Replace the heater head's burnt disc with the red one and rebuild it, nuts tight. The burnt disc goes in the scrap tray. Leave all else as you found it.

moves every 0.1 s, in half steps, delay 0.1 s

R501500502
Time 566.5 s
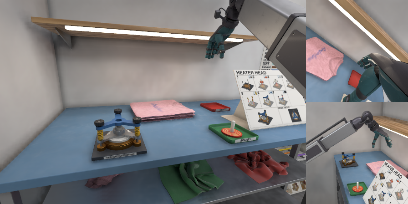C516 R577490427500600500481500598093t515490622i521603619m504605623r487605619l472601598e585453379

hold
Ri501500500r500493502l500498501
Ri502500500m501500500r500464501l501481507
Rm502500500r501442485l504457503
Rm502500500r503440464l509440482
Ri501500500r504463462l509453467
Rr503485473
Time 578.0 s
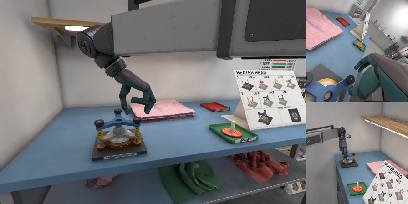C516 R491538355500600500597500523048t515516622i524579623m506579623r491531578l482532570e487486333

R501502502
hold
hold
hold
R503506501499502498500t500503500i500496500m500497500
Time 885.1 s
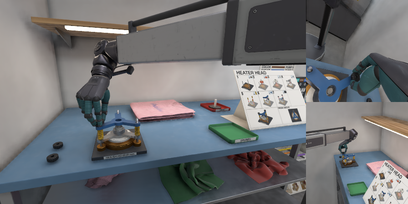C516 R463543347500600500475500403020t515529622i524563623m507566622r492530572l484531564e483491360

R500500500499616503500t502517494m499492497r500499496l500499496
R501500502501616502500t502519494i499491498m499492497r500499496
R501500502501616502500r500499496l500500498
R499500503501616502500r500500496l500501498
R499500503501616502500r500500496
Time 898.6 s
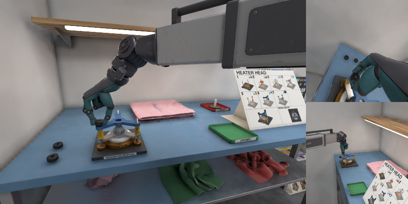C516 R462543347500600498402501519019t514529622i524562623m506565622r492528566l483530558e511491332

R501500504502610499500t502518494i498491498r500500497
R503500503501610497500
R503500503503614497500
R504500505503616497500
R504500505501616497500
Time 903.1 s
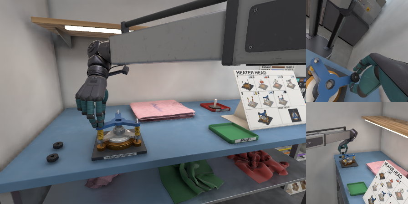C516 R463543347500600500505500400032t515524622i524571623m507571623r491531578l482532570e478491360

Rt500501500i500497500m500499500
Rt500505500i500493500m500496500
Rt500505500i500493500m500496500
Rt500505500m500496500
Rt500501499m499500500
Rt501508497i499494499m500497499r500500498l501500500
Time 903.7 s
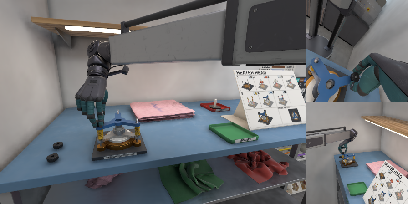C516 R463543347500600500505500400024t515527622i524565623m506567623r491531578l482532570e478491360

Rt502515495i499491498m500494498r500499496l501499496
Rt501514496r500499496l502499496
R501498502500504500500r500499496l502500496
R503498501500540500500r500499496l502500496
R503500501500584500500t502513496r500499496l501499496
R502500499500608500500t503514496i498491498m499494498r500499496l501499496
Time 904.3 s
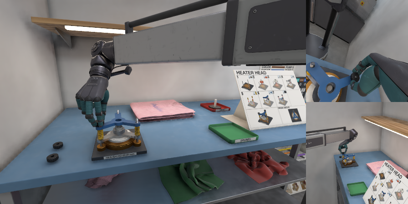C516 R463544347500600500484500401021t514529622i525564623m507566622r492530573l483531563e481491360

R500500500501616502500t503516495i498490498r500499496l500499496
R500500500501616502500t504518494i498489497m499493497r500499496
R501500502499616503500t503518494r500499496l500500498
R501500502501616502500m500494498r500500496l500501498
R501500502501616502500
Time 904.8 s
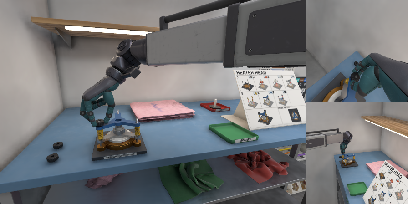C516 R462544347501600499406501466020t515529622i525563623m505565622r492528567l483530558e505491347

R501500502501614502500
R501500502503612501500r500500497
R501500502502610499500
R501500502502610499500
R501500504502612499500
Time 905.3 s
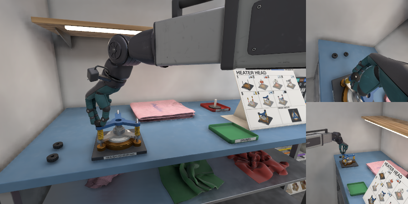C516 R462544347500600498424502564020t515529621i525564623m506565622r492528564l483531556e508491323

R501500504504614499500
R501500504504616499500
R501498504501616497500
R502498506501616497500
R503500503501616497500
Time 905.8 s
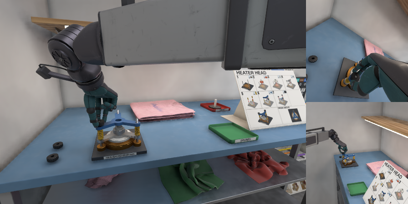C516 R462544347499600499519501598020t515529622i525564623m506565622r492528564l483531556e487491311

R503498503499616498500
R503498503499616496500
R503498503499586496500
R503498503499540496500
hold
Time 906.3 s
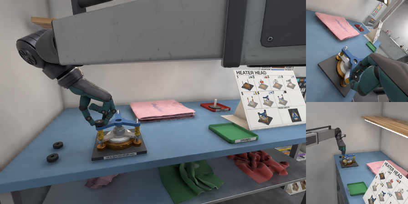C516 R462544348499600500590501544020t515529622i525563623m506565622r492528564l483531556e463491322

hold
hold
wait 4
R503498501500498500500t502516495
R503498501500496500500t501507498i499495499m500497499r500500499
Rt500499500i500501500m500501500r500500501
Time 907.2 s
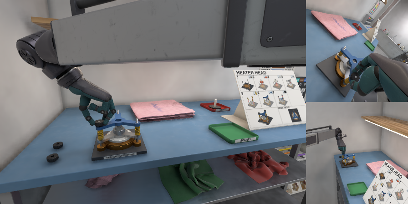C516 R462544348500600500590500544020t515529622i525563623m506565622r492528564l483531556e462492323

Rr499500500
Ri500501500m500501500r500500499
R501498502500498500500t500500499i500501500m500501500r500500499
R501486504500494500500t500499500i500502500m500502500
R501474502498486501500t500495500i500506500m500506500r500500502l500500502
R498464501498476501500t500491500i499510500m500509500r500501506l500499505
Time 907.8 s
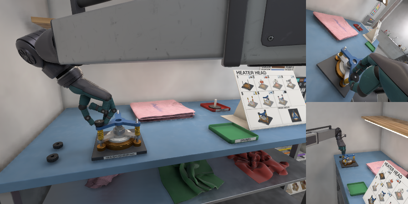C516 R462543348500600500589500546025t515526622i525566623m506567622r492528565l483531556e463491322

R493464498500466500500t500491500i499511500m500510500l500499508
R486478497500458500500l500500506
R478496493500450500500r500501503l500501504
R471506492501438502500r500501503l500501503
R463508488501428502500r499501503
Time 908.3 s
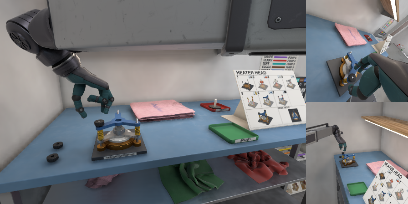C516 R459536347500600499568500573047t515517622i524578623m506579622r492529572l482531564e466485316

R459510488501420502500r499501503l500501502
R456512487501416502500r500501503l500501502
R458512486501416502500r500501503l500501502
R458510486501416502500l500501504
R458510486499416503500
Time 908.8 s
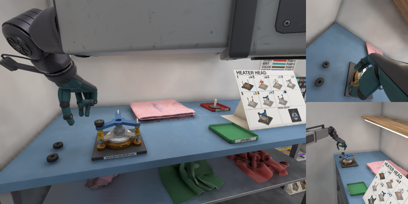C516 R448539343501600500501500600048t515516622i524579623m506579622r492531577l482532567e475487307

R458512486499416503500
R456514487500416504500
R457516489500416504500
R460534490499420503500
R464554490499426503500
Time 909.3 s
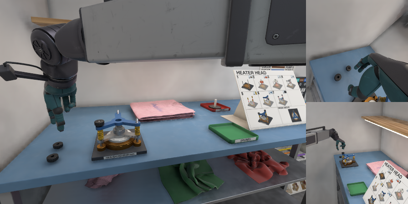C516 R436543338501600500430501571048t515516622i524579623m506579622r491532579l482532570e481490312

R474570495499450503500
R487572499497474503500
R496562500497490503500
R501544502
R503522501
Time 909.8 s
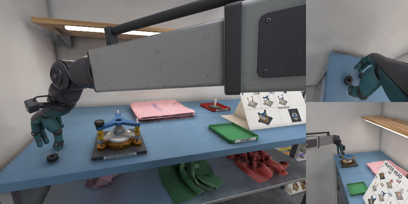C516 R429559336500600500408500538048t515516622i524579623m506579622r491532579l482532570e479505319

R503508501500500500500
hold
hold
hold
R501506504t500503500i500496500m501498500
R501514504t500504500i500495500m501496500
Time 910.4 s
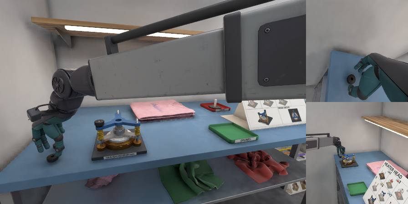C516 R429562336500600500408500538048t515516622i524579623m506579622r491532579l482532570e479508319

R503518501t500504500i500495500
R503518501i500495500m500496500
R503516501t500503500i500495500m500496500
R501514502t500503500i500495500m500496500
R501508502t500504500i500495500m500496500
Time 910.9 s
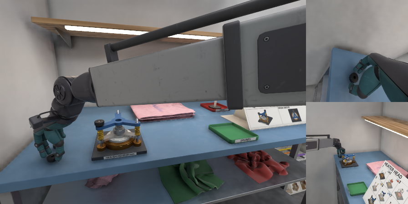C516 R430567336500600500408500538036t515521622i524571623m507573622r491532579l482532570e479511319

Rt500504500i500495500m500496500
R501500502t499504500i500495500m500496501
Rt499504500i500495499m500496500
Rt500504500i500495499m500496500
Rt500499500i499500500m500495500
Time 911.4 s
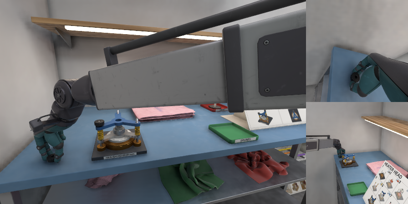C516 R429568336500600500408500538025t515526622i524564623m507567623r491532579l482532570e479512319

Ri499501500
Rt501505499i499500500m500499500
Rt501514497i499496499m499498498r500499496l501499498
Rm499497498l501499496
R503496503t501510498r500499496
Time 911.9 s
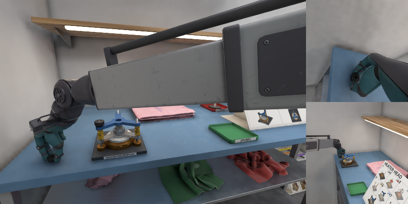C516 R429568336500600500408500538022t515527622i523564623m506565623r491531578l482532569e479512319

R503484503t501510497i500494499m500494498r500499496l501499496
R501470502t501512496i499493498m500493497r500499496l501500496
R501448502r500499496l501500496
R503428501t501513496i499492498m500492497r500499496l501500496
R504412505500496500500t502514496r500499496l501500496
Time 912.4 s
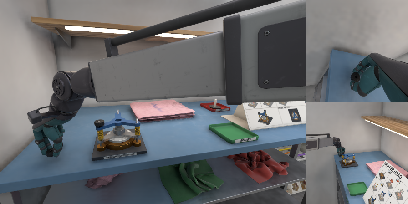C516 R429562336500600500408500538021t515528622i523563623m506565622r492530572l483531562e480507319

R510404509500490500500t502515496r500499496l500500496
R525408525498472501500t502516495m500491497r500499496
R541420540497452499500t502518494i498491498r500500496
R556446556499432498500m499490497r500500496
R566472565500418500500
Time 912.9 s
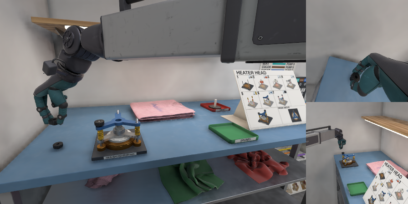C516 R434538341500600500402500519020t514528622i524563623m507565623r492528566l483531557e485487328

R570490569498412501500m499490496r500500497
R571498571498412501500
R571500571497412499500
R571500571497412499500
R568500570499412498500
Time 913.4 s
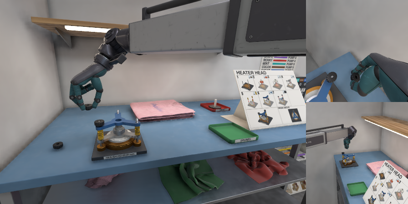C516 R452534358499600501418500443020t514528622i523563623m506564623r492528564l483531556e493483361

R567500566499416498500
R558502557499428498500
R546506547499442498500
R529516532499456496500
R517526517499468496500
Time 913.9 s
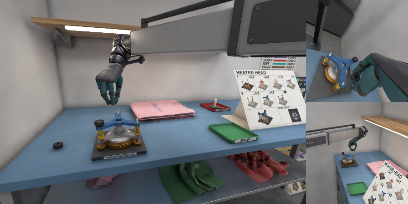C516 R468534374498600500474500404020t514528622i523563623m506564623r492528564l483531556e490483384

R507520506499482498500
R503508503
hold
hold
hold
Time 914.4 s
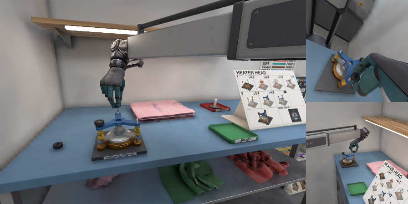C516 R470538376500600499489499401020t514528622i523563623m506564623r492528564l483531556e487487386

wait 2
R503504501
R504508500
R504510500
R503510501
R503510501
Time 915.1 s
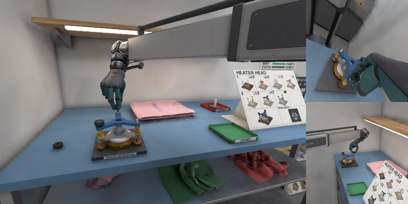C516 R470540375500600500488500401020t514528622i523563623m506564623r492528564l483531556e488488386

R503510501
R503508501
hold
hold
hold
R501502502
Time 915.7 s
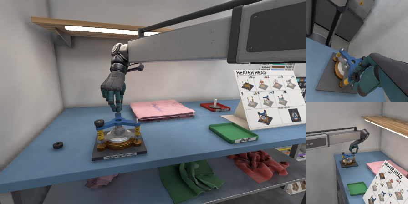C516 R470542375500600500488499401020t514528622i523563623m506564623r492528564l483531556e488490386

R501506502
R503506501
R503506501500506500500
R500502500500546500500
R500502500500590500500
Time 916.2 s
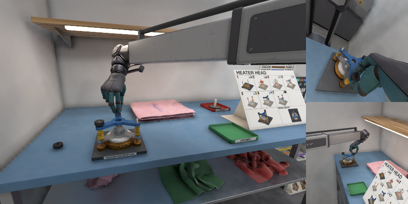C516 R470543376500600500483500402020t514528622i523562623m506564623r492528564l483531556e488491386

R500502500500612500500
R499502503501618502500
R499502503501618502500
R499502503501616502500
R499502503501616502500
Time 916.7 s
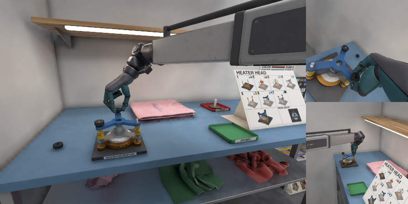C516 R470543375501600499407501465020t514528622i523562623m506564623r492528564l483531556e509491373

R501502504501616502500
R501502504503614501500
R501502504503612501500
R501502504502612499500
R501502504502612499500
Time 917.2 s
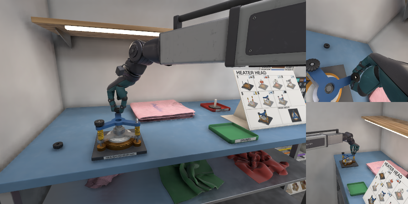C516 R470543376500600498423501564020t514528622i523562623m506564622r492528564l483531556e513491348

R502502506502612499500
R504502505502614499500
R504502505501616497500
R504502505501618497500
R503502503501618497500
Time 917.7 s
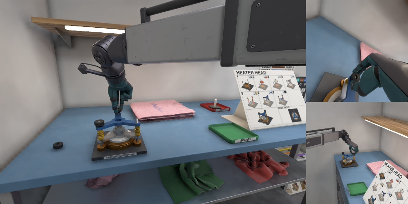C516 R470543376499600499518502598020t515528622i523562623m506564622r492528564l483531556e493491336

R505500502501616497500
R505500502499616496500
R505502502497614497500t501518494
R503500503499578496500
R503500501499532496500
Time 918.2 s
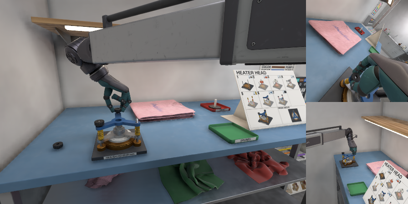C516 R470543377499600500594501534020t514527622i523562623m506563622r492528564l483531556e469491349

hold
hold
R502498499500498500500t501511497i500495499m500495498r500500499
R502498499500496500500t500502500i500499500m500499500r500500499
Rt500499500i500501500m500501500r499500500l499500500
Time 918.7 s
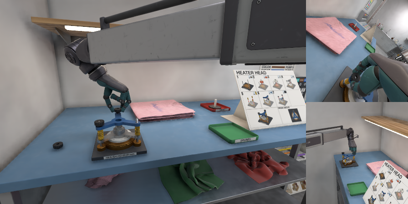C516 R470543376500600500596500529021t514527622i524562623m506564622r492528564l483531556e466491352

Rr499500500l500500499
Rt500500499i499501500m500501500r500500499l501500500
R501498502498492501500t500499500r501500500l501500500
R501498502498452501500t499496500i500504500m500504500
R500496500501410502500t500496500i500508500m500505500r500501505l500500506
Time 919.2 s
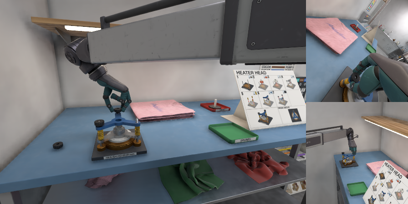C516 R470543377500600499593500536025t514525622i523564623m506566623r492528564l483531556e467491351

R502496499503388501500t501498500i501507500r499501506l500499507
R503496501503384501500t501501500m500503500l500500506
R501498502501384502500t501502500i500501500r499502506l500501509
R500500500501384502500r500502505
R502500499501384502500r500502504
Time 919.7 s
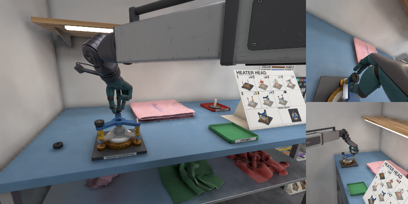C516 R470543376501600499517501599033t514523622i524572623m506572623r491530574l482531566e487490336

R504498500501386502500r500500502
R503498501501388504500r500500502l500501502
R503498501500390504500l500501502
R503498503500390504500
R503498503500390504500
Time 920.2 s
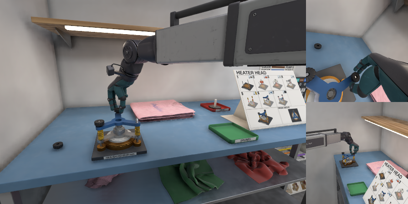C516 R470543375502600499423502564033t515524622i523572623m506572623r492531578l482532570e510490343

R503498503499388503500
R503498503499386503500
R501498504497384503500
R501498504496384501500
R502498506498384501500
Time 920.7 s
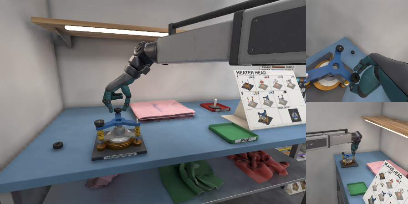C516 R470543375500600501406501465033t515524622i523572623m506572623r492531579l482532570e513490367

R503498503498384501500
R503500503497384499500
R501502504497388497500
R501502504497424497500
R501500502497468499500
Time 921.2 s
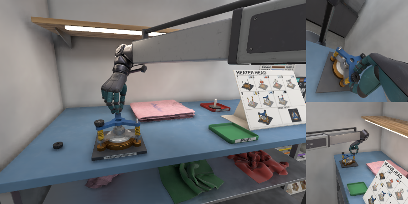C516 R470543376499600501482500402033t515524622i523572623m506572623r492531579l482532570e492491385

hold
hold
Rt500501500i500499500m500499500
Rt500505500i500495500m500496500
Rm500495500
Rt500505500i500495500m500495500
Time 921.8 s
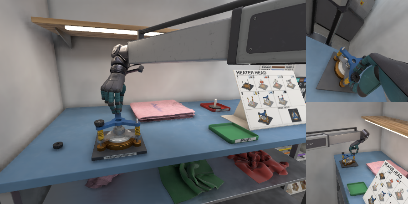C516 R470543376500600500489500401028t515526622i523569623m506569623r492531579l482532570e488491386

Rt501500500m500498500
Rt501506498i500497499m500498499r500500498
Rt501512496i500495499m500495498r500499496l501499497
Rt501516494i499494498m500493497l501499496
R503498501500502500500t501515495r500499496l502499496
R503498501500538500500i499493499m500493498r500499496l502499496
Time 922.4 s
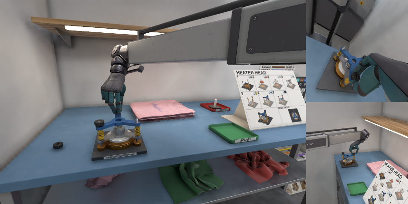C516 R470543376500600500489500401021t515529621i524565623m506566622r492531575l483531567e488491386

R502498499500584500500r500499496l501500496
R502498499500610500500t502515495i499491498r500499496l501499496
R500498500500616500500t503517495m499492497r500499496l501499496
R500498500501616502500r500499496l500500497
R500500500501616502500r500499496
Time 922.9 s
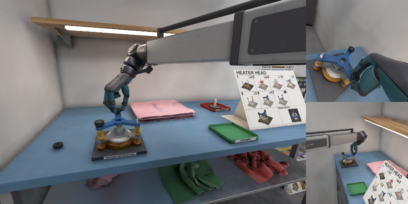C516 R470543376501600500419501442021t514529621i524565623m506566622r492529570l484530560e505491379

R500500500501616502500t503517494r500499496l500501499
R500498500503616501500r500500496l500501498
R501500502503614501500
R501500502503612501500
R501498502503610501500r500500497
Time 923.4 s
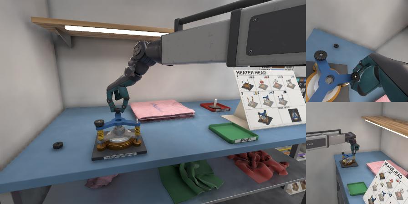C516 R470543376501600498410501543021t515530622i524565623m506565622r492529565l483531557e515491353

R499500503503610501500
R499500503502612499500
R499498503501614497500
R500498504501616497500
R501498504503618497500
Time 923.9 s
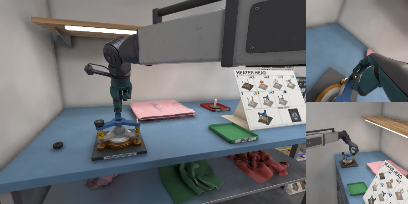C516 R470543376499600498492502600021t515530621i524565623m506565622r492528564l483531556e500491336

R501498504501618497500
R501498504501616497500
R504498505499616498500
R504498505499616496500
R503498503499586496500
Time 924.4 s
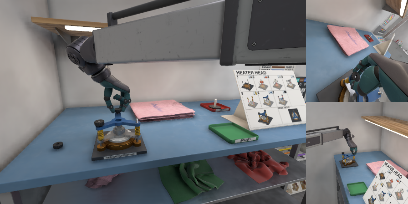C516 R470543376498600500584501554021t515529622i524565623m506565622r492528564l483531556e473491343

R501498504499540496500
hold
hold
R503498503498498501500t502512497i499494499m500496499
R503498503500496500500t501504499i500498500m500499500r500500499
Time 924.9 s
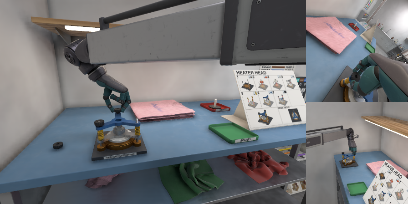C516 R470543376500600500596500528021t515529622i524565623m506565622r492528564l483531556e466491352

Rt500499500i500501500m500501500r500500501
R503498501r499500500
Ri500501500m500501500r500500499
R501498502498492501500t500500499i500502500m500501500r500500499
R501498502498452501500t500498499i500504500m500504500
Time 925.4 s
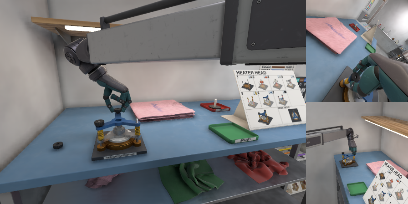C516 R470543376500600500595500531025t514526622i524566623m506566622r492528565l483531557e466491351

R501496502500410500500i500503500
R502496499503390501500t500498500r500500501
R502498499501384502500i500501500r499501506l500500502
R502498499501384502500i500502500m500501500l499500507
R503498501501384502500l499500510
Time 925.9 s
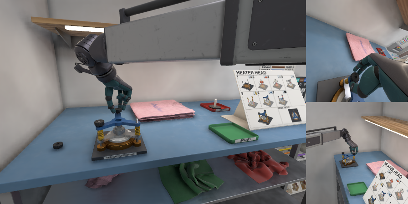C516 R470543376500600499538501593031t514524621i524570623m506570622r492529568l483531558e482490338

R502500499501384502500r500502507l499501507
R502500499501386504500r500502507l500501507
R503500501501388504500r500501503
R503498503501390504500r500501502l500501504
R503498503499390503500
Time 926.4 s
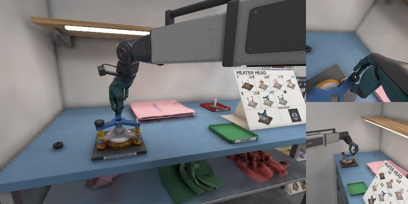C516 R470543376502600500438501578032t514524621i524571623m506571622r492531577l482532569e507490340

R503498503499390503500
R503498503497388503500
R503498501497386503500
R501498502497384503500
R501498504497384503500
